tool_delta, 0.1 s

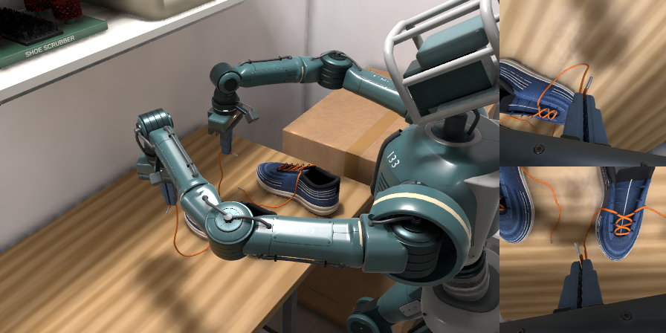R -83 706 1090, -4 100 4, -41 2 -91, 2. L -206 716 893, 3 100 6, -98 2 20, 3. Base. Camera 919, -2 57 82, 100 3 0

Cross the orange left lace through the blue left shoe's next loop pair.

R503529526500506530498 L490493510502488500497 B500500500
